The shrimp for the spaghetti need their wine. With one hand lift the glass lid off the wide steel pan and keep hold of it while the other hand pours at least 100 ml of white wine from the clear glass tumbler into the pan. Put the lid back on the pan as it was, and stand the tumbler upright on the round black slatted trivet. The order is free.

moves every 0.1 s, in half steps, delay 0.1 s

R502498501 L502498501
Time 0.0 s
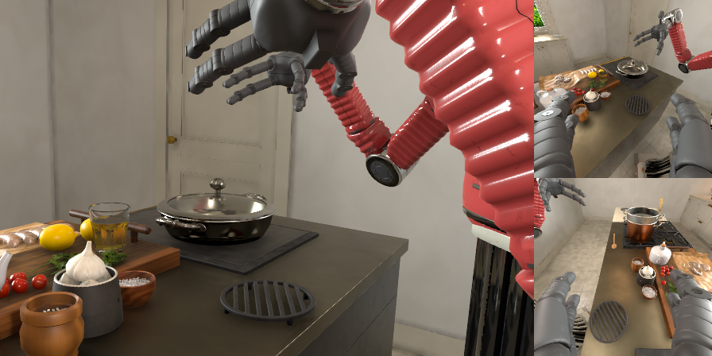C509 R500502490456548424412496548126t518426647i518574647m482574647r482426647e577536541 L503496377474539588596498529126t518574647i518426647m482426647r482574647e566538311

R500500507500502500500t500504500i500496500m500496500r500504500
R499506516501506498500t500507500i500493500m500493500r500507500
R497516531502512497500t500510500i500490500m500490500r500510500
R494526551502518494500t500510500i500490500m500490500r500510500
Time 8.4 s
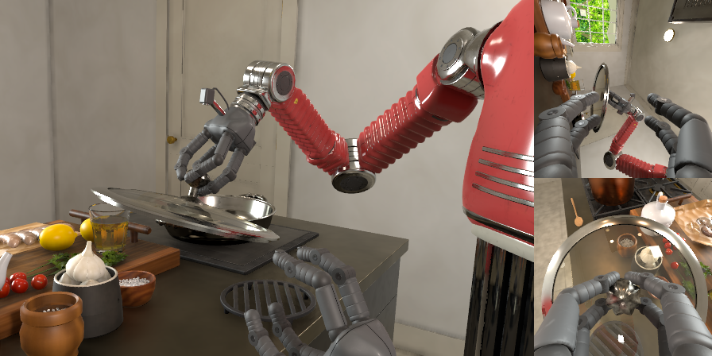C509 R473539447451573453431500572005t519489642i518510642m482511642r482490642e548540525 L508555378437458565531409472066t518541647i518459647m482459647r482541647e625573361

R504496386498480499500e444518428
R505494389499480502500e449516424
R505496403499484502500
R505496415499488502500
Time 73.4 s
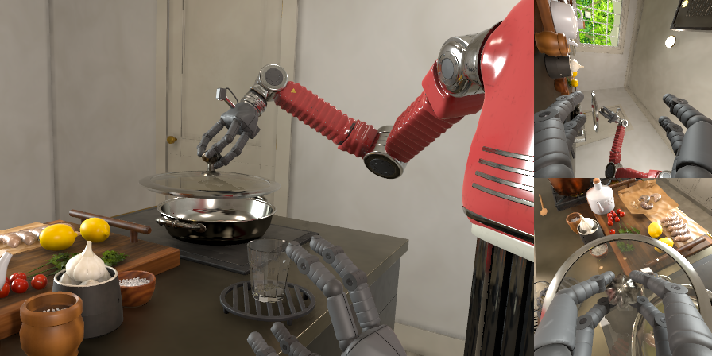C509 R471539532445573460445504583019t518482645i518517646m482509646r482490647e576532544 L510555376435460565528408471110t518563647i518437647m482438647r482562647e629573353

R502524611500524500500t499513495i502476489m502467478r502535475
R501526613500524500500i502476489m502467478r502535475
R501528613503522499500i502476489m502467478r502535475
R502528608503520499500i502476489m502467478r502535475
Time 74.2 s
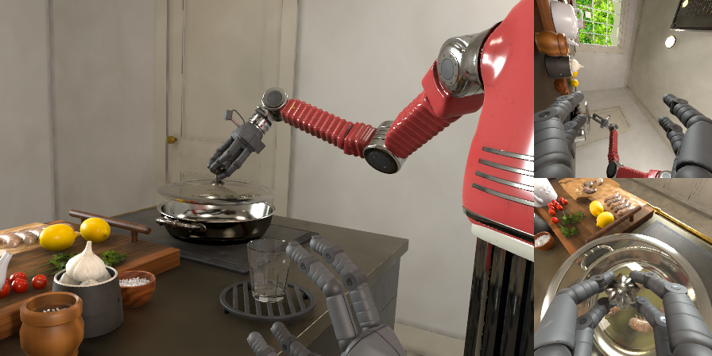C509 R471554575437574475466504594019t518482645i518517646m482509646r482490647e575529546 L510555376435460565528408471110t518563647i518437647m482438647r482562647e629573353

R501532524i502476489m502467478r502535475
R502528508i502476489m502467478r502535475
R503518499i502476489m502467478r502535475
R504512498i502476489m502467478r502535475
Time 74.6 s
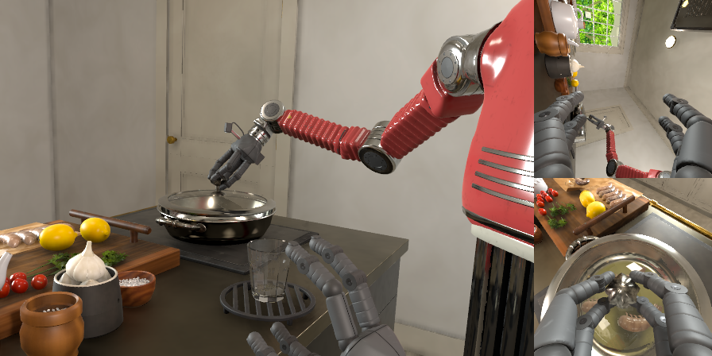C509 R471561578437574475467504594019t518482645i518517646m482509646r482490647e573530545 L510555376435460565528408471110t518563647i518437647m482438647r482562647e629573353

R503504499i502476489m502467478r502535475
R503502499i502476489m502467478r502535475
Ri502476489m502467478r502535475
Ri502476489m502467478r502535475
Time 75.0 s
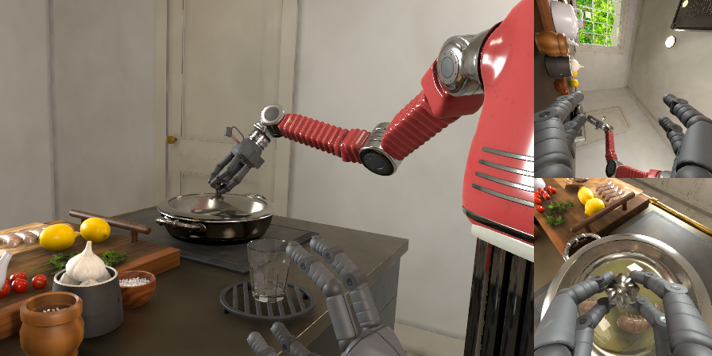C509 R471563578437574475467503594019t519482645i518517646m482509646r482490647e573530544 L510555376435460565528408471110t518563647i518437647m482438647r482562647e629573353

Ri502476489m502467478r502535475
Ri502476489m502467478r502535475
Ri502476489m502467478r502535475
Ri502476489m502467478r502535475
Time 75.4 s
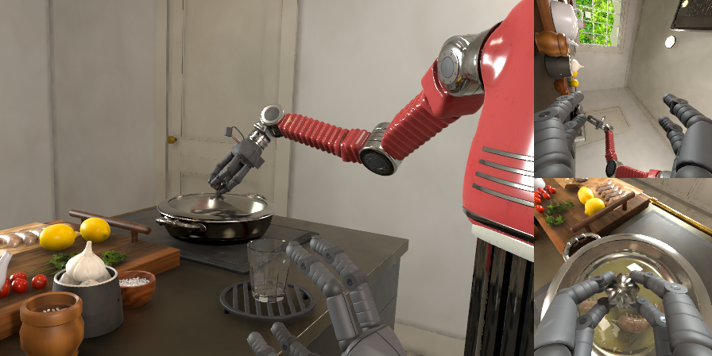C509 R471563578437574475467503594019t519482645i518517646m482509646r482490647e573530544 L510555376435460565528408471110t518563647i518437647m482438647r482562647e629573353

Ri502476489m502467478r502535475
Ri502476489m502467478r501535475
Ri502476489m502467478r501535475
Ri502476489m502467478r501535475
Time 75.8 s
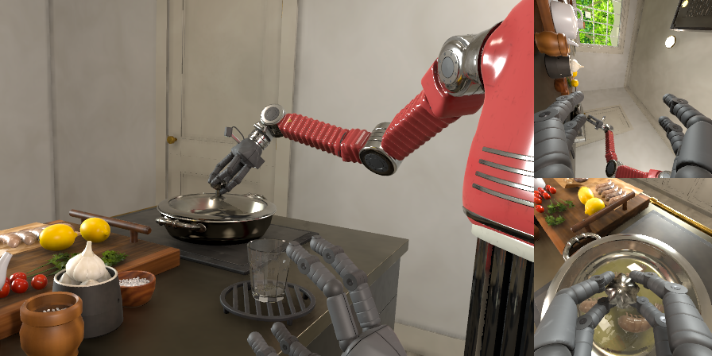C509 R471563578437574475467503594019t519482645i518517646m482509646r482490647e573530544 L510555376435460565528408471110t518563647i518437647m482438647r482562647e629573353

Ri502476489m502467478r501535475
Ri502476489m502467478r501535475
Ri502476489m501467478r501535475
Ri502476489m501467477r501535475
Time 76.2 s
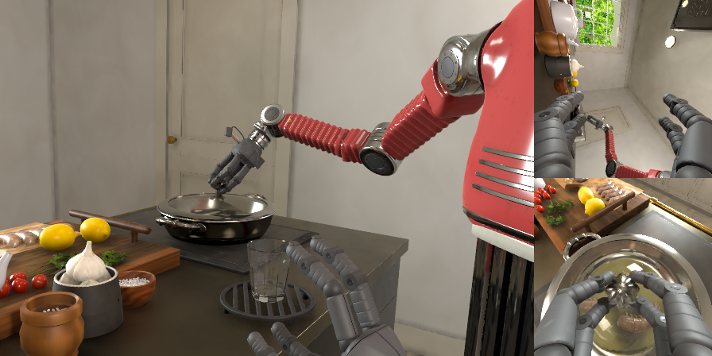C509 R471563578437574475467503594019t519482645i518517646m482509646r482490647e573531544 L510555376435460565528408471110t518563647i518437647m482438647r482562647e629573353

Ri502476489m501467477r501535475
Ri502476489m501467477r501535474
Ri502476489m501467477r501535474
Ri502476489m501467477r501535474
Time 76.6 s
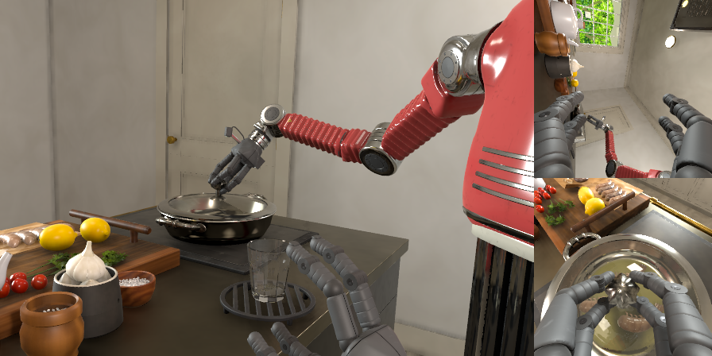C509 R471563578437574475467503594019t519482645i518517646m482509646r482490646e573531544 L510555376435460565528408471110t518563647i518437647m482438647r482562647e629573353

Ri502476489m501467478r501535475
Ri502476489m501467478r501535475
Ri502476489m501467477r501535475
Ri502476489m501467477r501535475
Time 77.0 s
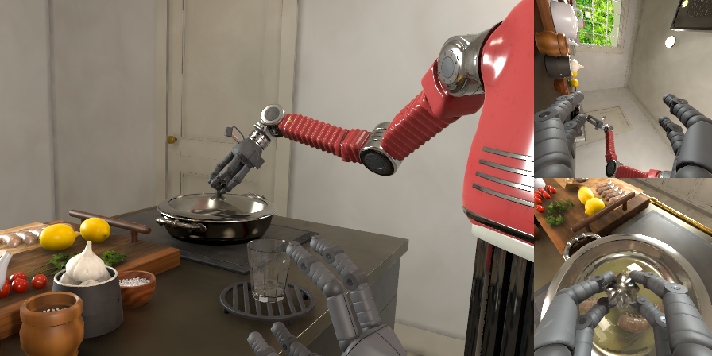C509 R471563578437574475467503594019t519482645i518517646m482509646r482490646e573531544 L510555376435460565528408471110t518563647i518437647m482438647r482562647e629573353

Ri502476489m501467477r501535475
Ri502476489m501467477r501535474
Ri502476489m501467477r501535474
Ri502476489m501467477r501535474
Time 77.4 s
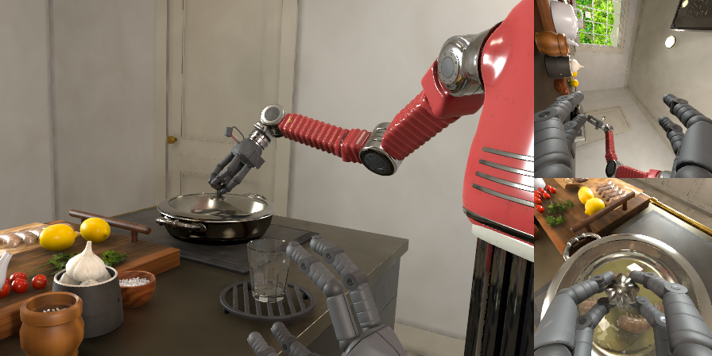C509 R471563578437574475467503594019t519482645i518517646m482509646r482490646e573531544 L510555376435460565528408471110t518563647i518437647m482438647r482562647e629573353

Ri502476489m501467477r501535475
Ri502476489m501467477r501535475
Ri502476489m501467477r501535475
Ri502476489m501467477r501535474
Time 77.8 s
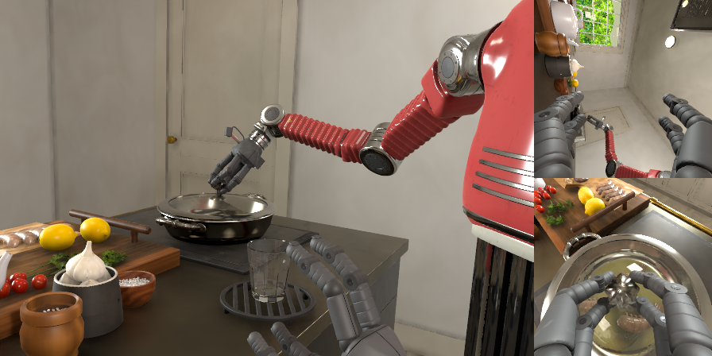C509 R471563578437574475467503594019t519482645i518517646m482509646r482490646e573531544 L510555376435460565528408471110t518563647i518437647m482438647r482562647e629573353

Ri502476489m501467477r501535474
Ri502476489m501467477r501535474
Ri502476489m501467477r501536474
Ri502477489m501467477r501536475
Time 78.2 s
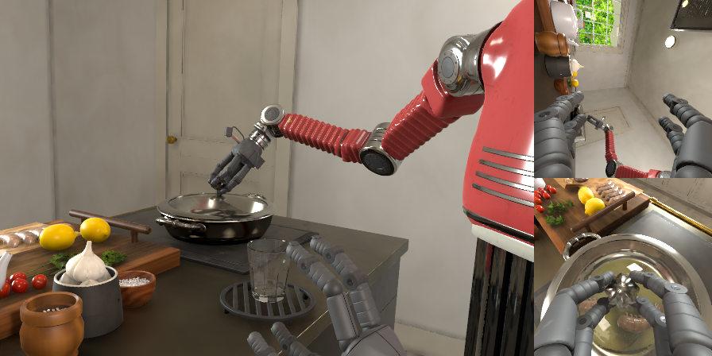C509 R471563578437574475467503594019t519482645i518517646m482509646r482490646e573531544 L510555376435460565528408471110t518563647i518437647m482438647r482562647e629573353

Ri502476489m501467477r501536474
Ri502476489m501467477r501536474
Ri502477489m501467477r501536474
Ri502477489m501467477r501536474
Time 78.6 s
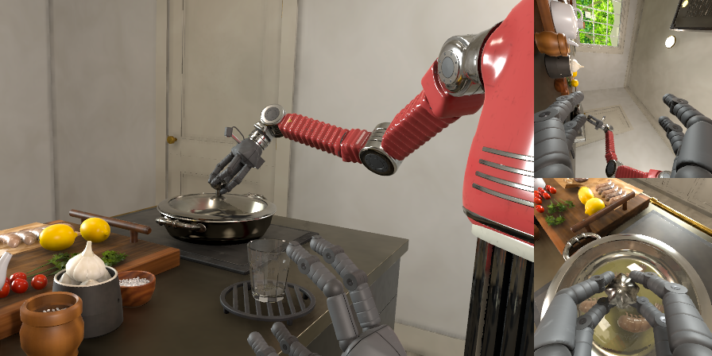C509 R471563578437574475467503594019t519482645i518517646m482509646r482490646e573531544 L510555376435460565528408471110t518563647i518437647m482438647r482562647e629573353

Ri502477489m501467477r501536474
Ri502477490m501467478r501536475
Ri502477490m501467478r501536475
Ri502477489m501467477r501536474
